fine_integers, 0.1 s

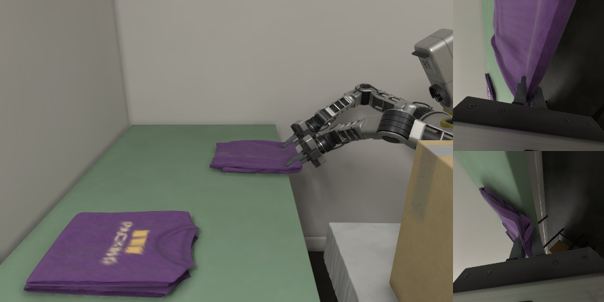R 596 -184 815, 75 42 -50, -55 -1 -83, 12. L 593 -10 813, 82 16 -55, -55 0 -83, 9. Base. Camera 725 1208 1371, 8 -92 -38, -100 -8 -2
59622,-18426,81460,-16797,13158,-4740,1189,59349,-999,81285,-16549,15170,-7232,900,0,0,0

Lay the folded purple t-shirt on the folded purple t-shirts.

59577,-18487,80952,-16895,13320,-4636,618,59358,-998,80897,-16640,15254,-7164,478,14,-1,0
